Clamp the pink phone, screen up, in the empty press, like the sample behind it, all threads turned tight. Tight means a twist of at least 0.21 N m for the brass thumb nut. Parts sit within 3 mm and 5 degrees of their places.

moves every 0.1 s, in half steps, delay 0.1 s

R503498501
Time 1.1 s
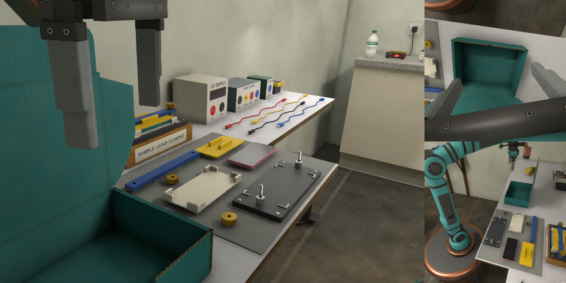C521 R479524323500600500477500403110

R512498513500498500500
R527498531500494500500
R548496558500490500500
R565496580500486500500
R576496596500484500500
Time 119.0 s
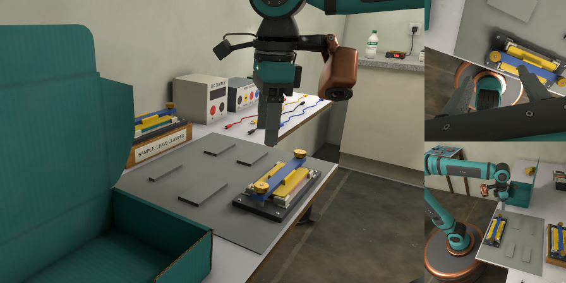C521 R524552393500600500498500600070

hold
hold
hold
hold
hold
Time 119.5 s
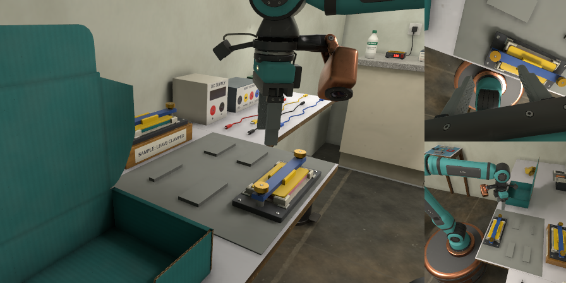C521 R524552393500600500498500600070

done
